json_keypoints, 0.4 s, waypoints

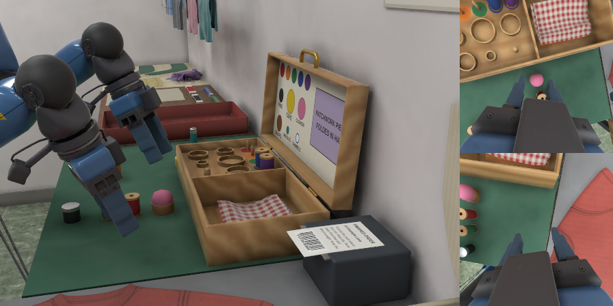R 413 -333 853, 32 12 -94, 34 -94 0, 60. L 488 -114 880, 38 -17 -91, -41 -91 0, 43. Base. Camera 453 -1056 1177, 17 94 -31, 98 -19 -3
{"right": {"points": [374.6, -347.2, 965.7, 399.6, -295.2, 853.0, 427.0, -370.7, 852.9]}, "left": {"points": [442.5, -94.4, 989.2, 474.9, -143.3, 879.9, 500.8, -85.6, 880.0]}, "base": [0.0, 0.0, 0.000]}

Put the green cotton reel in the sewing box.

{"right": {"points": [374.6, -346.9, 965.7, 399.6, -295.0, 853.1, 427.0, -370.5, 853.0]}, "left": {"points": [335.0, -112.8, 954.6, 374.1, -156.1, 845.1, 390.9, -95.0, 845.3]}, "base": [0.2, 0.0, 0.000]}
